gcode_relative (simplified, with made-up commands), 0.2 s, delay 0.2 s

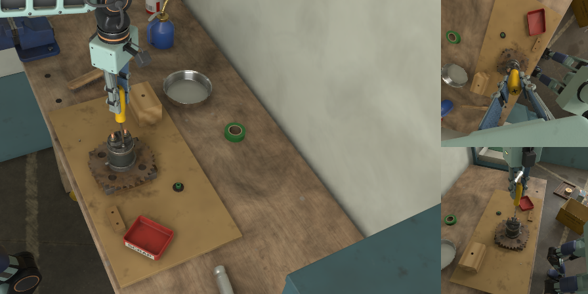R 467 37 288, -1 0 -100, -77 -64 1, 26. Camera 225 -786 1125, 35 55 -76, 89 -46 8

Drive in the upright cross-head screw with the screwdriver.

G91 G1 X0.0 Y0.0 Z0.0 A0.5 B-0.1 C23.9 S0.0
